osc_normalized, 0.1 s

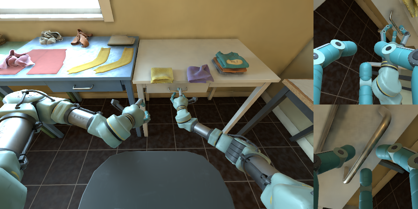R 713 -146 715, 99 0 -11, -11 0 -99, 32, tips 0 -24 147, 21 12 147, -21 12 147. L 472 67 833, 79 -24 -57, 55 -16 82, 27, tips 0 21 146, 19 -11 146, -19 -11 147. Base. Head 0 49. Camera 104 0 1294, 66 0 -75, 0 -100 0

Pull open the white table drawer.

[0.022, 0.001, 0.001, 0.000, 0.000, 0.000, 0.55, 0.000, 0.000, 0.000, 0.000, 0.000, 0.000, 0.000, 0.000, 0.000, 0.000, 0.000, 0.000, 0.000, 0.000, 0.000, 0.62, 0.000, 0.000, 0.000, 0.000, 0.000, 0.000, 0.000, 0.000, 0.000, 0.000, 0.000, 0.000, 0.000, 0.000]
